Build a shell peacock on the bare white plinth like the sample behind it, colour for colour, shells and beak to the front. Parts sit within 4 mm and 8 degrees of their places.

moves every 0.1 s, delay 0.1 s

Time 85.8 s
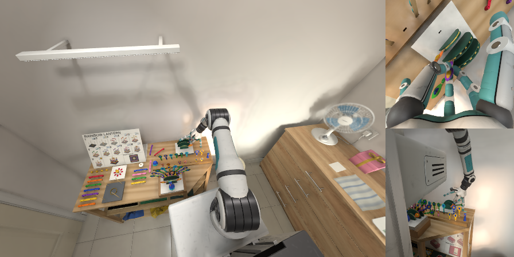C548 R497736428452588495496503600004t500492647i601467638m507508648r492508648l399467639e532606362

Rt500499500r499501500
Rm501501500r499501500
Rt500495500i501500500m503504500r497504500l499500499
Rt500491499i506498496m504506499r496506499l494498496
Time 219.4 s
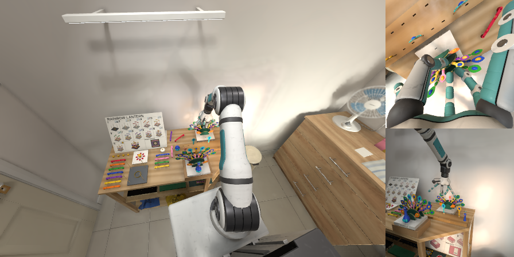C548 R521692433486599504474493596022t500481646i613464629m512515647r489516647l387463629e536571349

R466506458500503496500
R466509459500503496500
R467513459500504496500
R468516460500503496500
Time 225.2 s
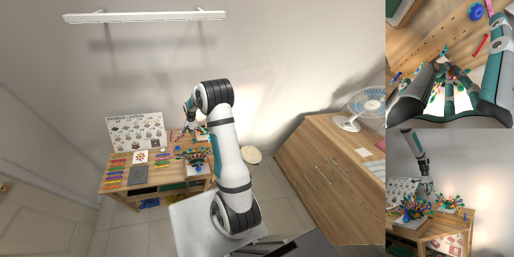C547 R503687417504600506484494599002t500492647i600467638m507507647r494507647l399467638e522559338

R530489542500499495500
R531497543501499495500
R530505541501500495500
R526514536500500496500t500503498i499500500r504497498
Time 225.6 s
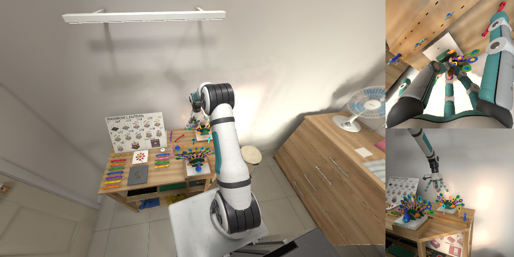C548 R514685433510599506483495598002t500492647i602467638m507507647r494507647l399467638e524566344

R522520530501500497500i499501501m496497498l501501501
R516522521501500497500t500504497i498501501m496496497r504496497l502501502
R511521513t500504498i498501502
R506518506t500503499m496497498r504497498
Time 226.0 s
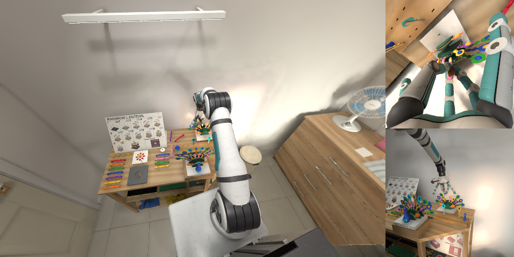C548 R522693445514599506483497598001t500493646i600468639m507507647r494507647l400468639e527580353

R503515502501500499500i499500500
R501508501i502499498l499500499
Ri502499498
hold
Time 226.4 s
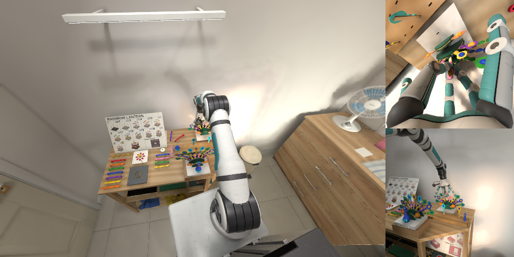C548 R523699447515599507483496598002t500493647i600467639m507507647r494507647l400468639e527585355

Rl498499499
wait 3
Rl500500499
Rl499500499
R500499498l500500499
hold
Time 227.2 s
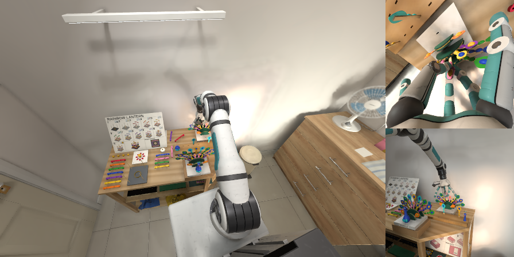C548 R523699447515599507483496598002t500493647i601467638m507507647r494507647l398467638e527585355

hold
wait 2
Rl500500501
hold
hold
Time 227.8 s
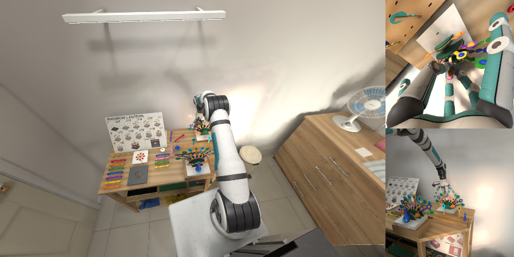C548 R523699446515599507483496598002t500493647i601467638m507507647r494507647l398467638e527585355

R501499499500501500500
R501499499501503501500
R501499499501505501500
R501499499501505501500
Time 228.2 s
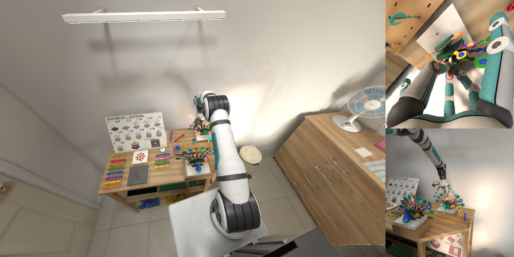C548 R523699446515599507487495599002t500493647i601467638m507507647r494507647l399467639e527585355

R501500499501504500500
R501500499501504500500
R501499499501505500500
R501499499500505501500
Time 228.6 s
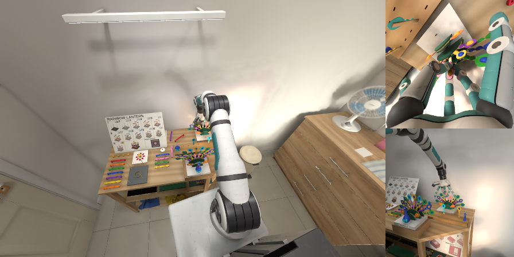C548 R523699446515599507493494600002t500493647i601467638m507507647r494507647l399467639e527585355

R501499499500504501500
R501500499501504501500
R501500499501504500500
R502499499501504500500
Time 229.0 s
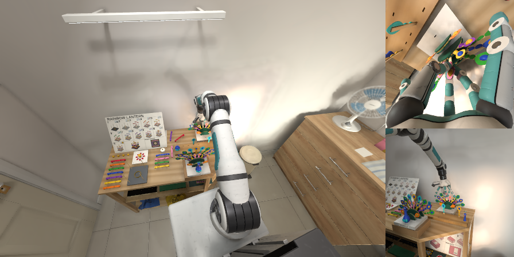C548 R523700446514599507499493600002t500493647i601467638m507507647r494507647l399467639e527585355

R501500499501504500500
R501501499501504501500
R501504500
R502506500500501500500
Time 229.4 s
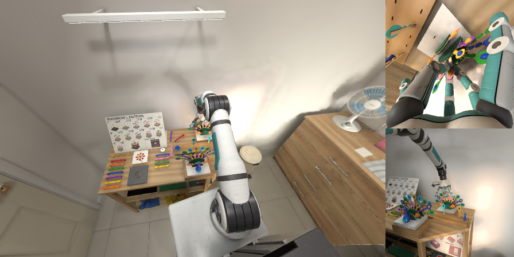C548 R524700446514599507505492600002t500493647i601467638m507507647r494507647l399467639e527585355

R502504499
hold
hold
hold
hold
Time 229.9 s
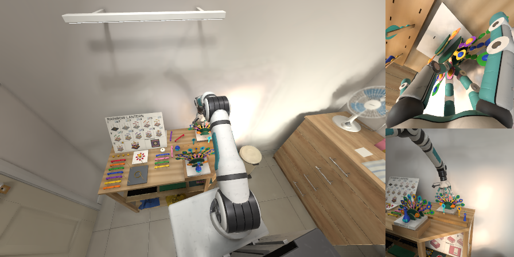C548 R524702446515599507505492600002t500493647i601467638m507507647r494507647l399467639e527586356

R501503499
R501507500
R502508500
R502507499
hold
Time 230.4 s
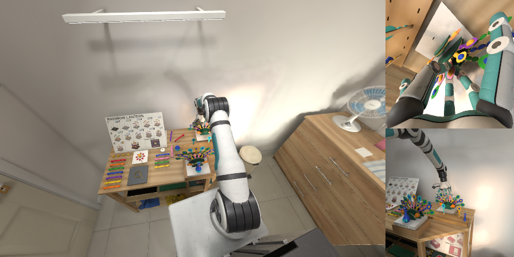C548 R524704447515599507505492600002t500493647i601467638m507507647r494507647l399467639e527588357

R501501499
hold
hold
hold
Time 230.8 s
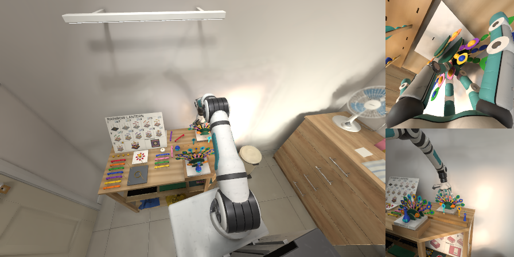C548 R525705447515599507505492600002t500493647i601467638m507507647r494507647l399467639e528589357

Rt500501499m498499499r502499499
Rt500499500m500499500r500499500
Rm500501500r500501500
Rm500501500r500501500
Rt500499500m501501500r499502500
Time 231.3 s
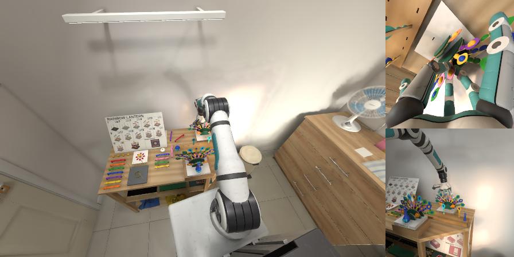C548 R525706447515599507505492600004t500491647i601467638m508508648r493507648l399467639e528589357

Rt500498500m501501500
Rt500495500i501500500m503504500r497504500l499500499
Rt500492500i506498496m503506499r497506499l494498496
Rt500492500i508497494m503507499r497506499l492497493
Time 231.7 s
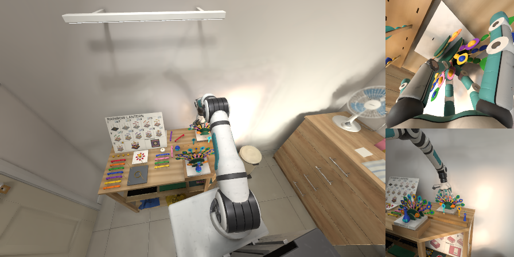C548 R525706447515599507505492600010t500488647i602467638m509510648r491510647l398467638e528589357

Ri508497493l492497493
Ri506498495l494498495
Ri504499496m500501500l496499496
hold
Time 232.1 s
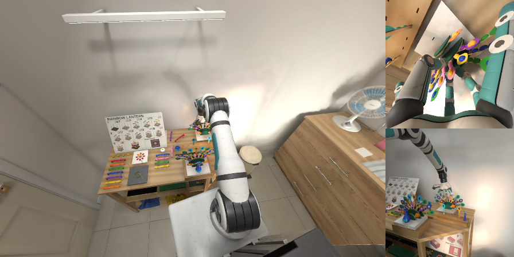C548 R525706447515599507505492600021t500481647i611464631m511516647r489515647l388464630e528589357

hold
R499490498i504499496l496499496
R498480497i504499496l496499496
R497472497
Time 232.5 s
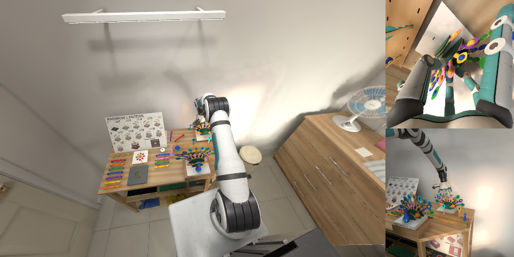C548 R524703446515599507505492600022t500481647i609464632m511516647r489515647l390465632e527588356

R498471494i504499496l496499496
R504476486500498502500i504499496l496498496
R511483475499495503500
R519491463498492505500
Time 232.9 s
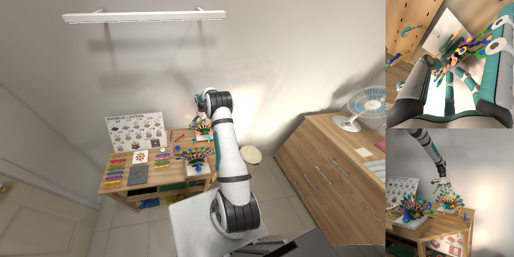C548 R525693442513599507503492600022t500481647i610465632m511516647r489515647l389464631e528578352

R523499455498490506500
R525508453498490507500
R523515457498490506500l498500498
R518518468498493505500
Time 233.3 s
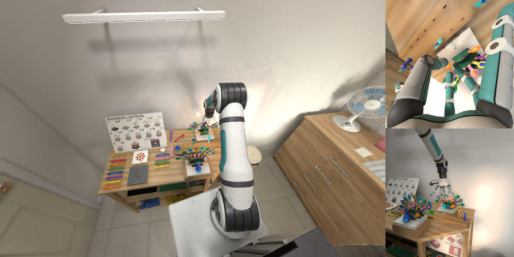C547 R535695423502600506488495599022t500481647i610465632m511516647r489515647l388463630e536564344

R511517479498496503500
R505511490499498501500
Rl497499497
hold
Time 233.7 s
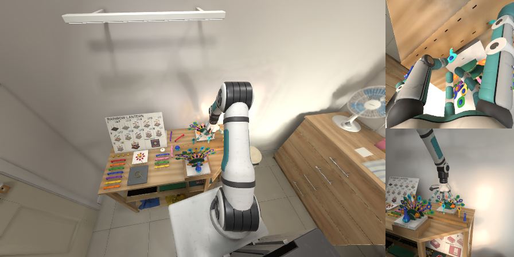C548 R538700417499600504484496599022t500481647i610465632m511516647r489515647l389464631e539564344

hold
Rl498499498
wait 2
R498507497
R496514496
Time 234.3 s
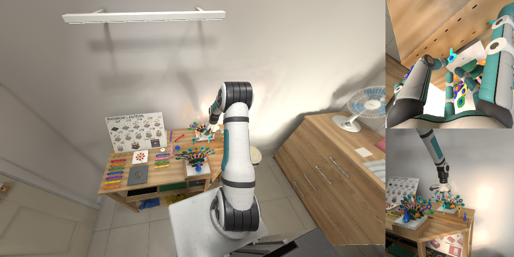C548 R538700417500600504484496599022t500481647i610465632m511516647r489515647l387463629e539564344

R496519497500500499500
R497519500l501500500
R498519500
R499517500l500500499
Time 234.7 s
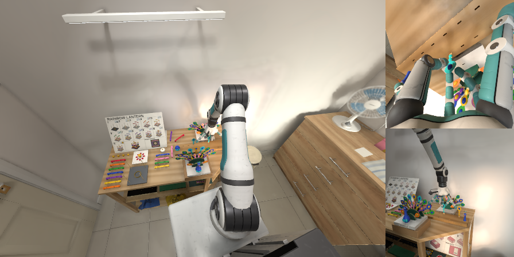C548 R536709417501600504484496599022t500481647i610465632m511516647r489515647l388464630e538568347

R499510499l498499498
Rl498499498
hold
Rt500502500i503499497m499498500r501499500l497499497
Rt500505500m497496500r503496500
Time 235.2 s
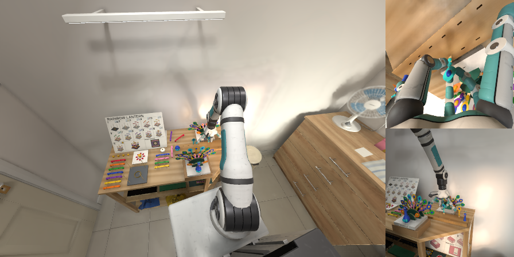C548 R536712417501600504484496599022t500481647i610465632m511516647r489515647l391464632e537571349

Rt500505500m497496500
Rt500505500m497495500r503496500
Rt500505500m497495500r504496500
Rt500505500m497495500r504496500
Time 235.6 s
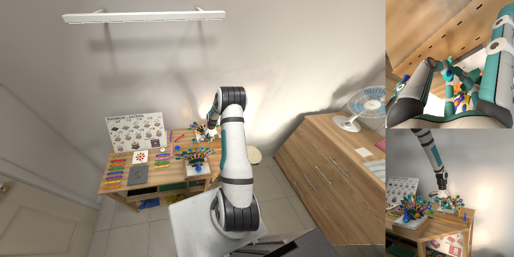C548 R536712417501600504484496599011t500487647i610465632m508511647r492511647l390464632e537571349

Rt500505500m496495500r504495500
Rt500505500m495494501r504494501
Rt500502499r505494501
Rt500504496i501499499m496496495r504496495l499500499
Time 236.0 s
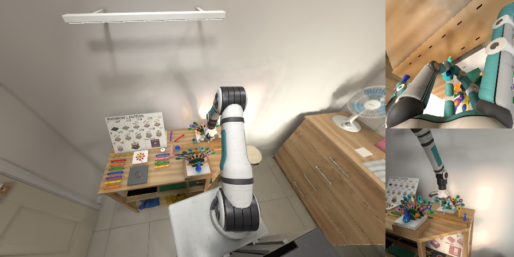C548 R536712417501600504484496599003t500492648i610465632m507508649r493508649l390464632e537571349

Rt500505496i499500501l501501501
Rt500505497i497501502l503501503
Rt500504498i496501503r503497497l503501502
R501497499i497501503m496496497r503497498l502501502
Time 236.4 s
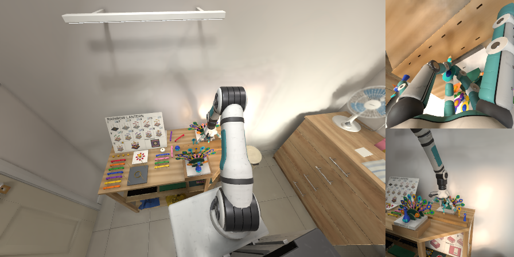C548 R536712416501600504484496599002t500492646i608465633m507507647r494508647l393465634e537571349

R500489499i494502504l502501502
R500479499l504501503
R501469503500500502500r503497498l501500501
R503463509500500504500i496501502
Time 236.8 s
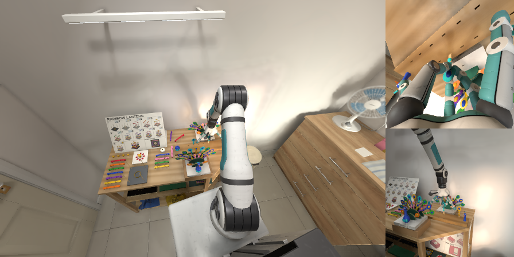C548 R536708416501600504484496599003t500492646i602467638m507508647r493508648l396466637e537568347

R504459519500500505500
R506458526499500506500
R507459532499500508500t500504498i499500501m495495496
R508462536499500509500
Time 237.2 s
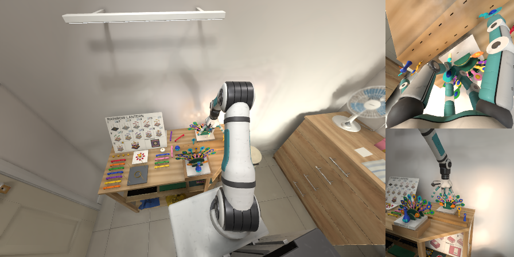C547 R537692424494600504484495599003t500492646i598468640m507508647r493508648l396466637e540563344

R509467540499500509500
R509474542499500509500m496495497r504496497
R508485541499500508500
R506496538500500507500
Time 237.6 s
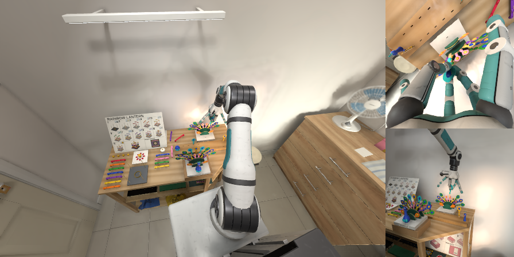C548 R540677443479598501485496599002t500493646i598468641m507507647r493508647l396466637e546575351

R503511530500500506500
R499523521500500505500
R496528512501500504500
R495525505501500503500
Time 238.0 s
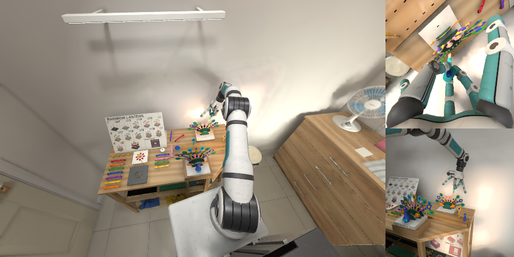C548 R540682454472596500485496599002t500493646i598468641m507507647r493508647l396466637e548589357

R495520501501500502500
R495515499500500502500
R497508499500500501500
R499502499
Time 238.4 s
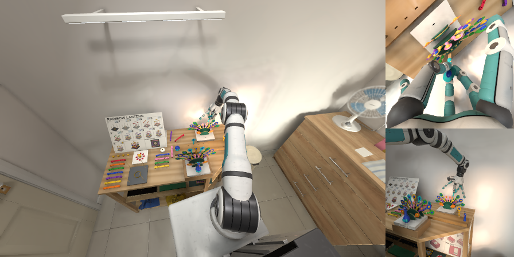C548 R538691455469595500485495599002t500493646i597468641m507507647r493508647l396466637e548597360

hold
hold
hold
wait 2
R499501498501499499500
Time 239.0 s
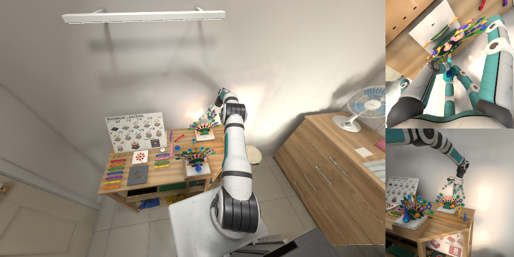C548 R538692455469595500485495599002t500493646i597468641m507507647r493508647l396466637e548597360

R497504497501498499500r505496496
R496505497
R497506498
hold
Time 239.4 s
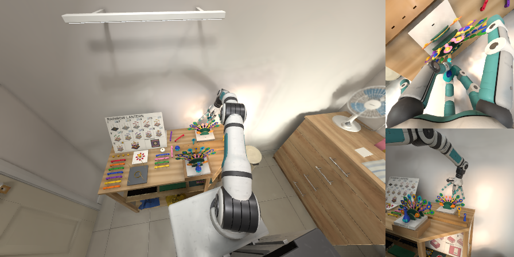C548 R537694455469595500483494598002t500493646i597468641m507507647r494508647l396466637e547597360

R500501499r503496498
hold
hold
hold
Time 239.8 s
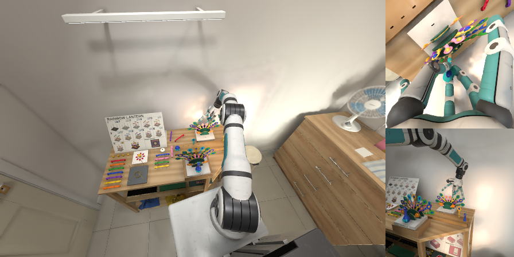C548 R537695455469595500483494598002t500492646i597468641m507507647r494508647l396466637e547598360

R499502498
R497506498r504496497
R496509498
R497508499
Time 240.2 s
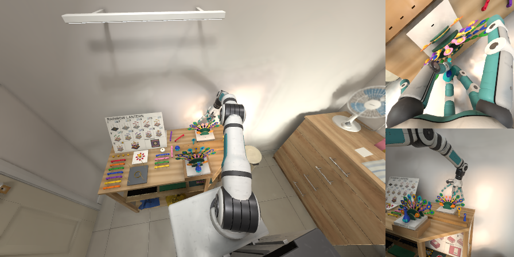C548 R536697455469595500483494598002t500492646i597468641m507507647r494508647l396466637e547599360

R499504499
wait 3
Rt500503498m497496497r505496496
hold
hold
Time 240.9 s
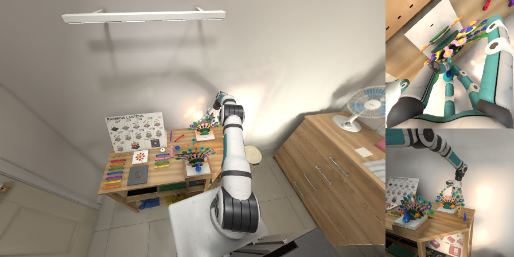C548 R535699455469595500483494598002t500492646i597468641m507507647r494507647l396466637e547600361

Rr503496497
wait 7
Rm496497498r504496497
Rt500503499m497498499r503497498
Rt500501499m499499499r501499499
Rt500499500m500500499r499500500
hold
Rt500499500m501501500r500501500
Rt500499500r500501500
Rt500497500m502503500r498503500
Rt500493500i505498497m503505500r496505500l497499498
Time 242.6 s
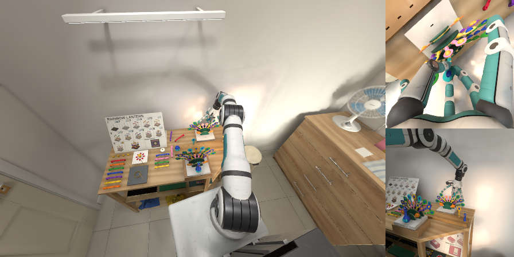C548 R535699455469595500483494598006t500490646i597468641m508508647r493509647l396466637e547600361

Rt500492500i510497493m503507500r496506500l495498495
Ri511497492m502505500l495498496
Ri509497492l494498495
Ri506498495l495499496
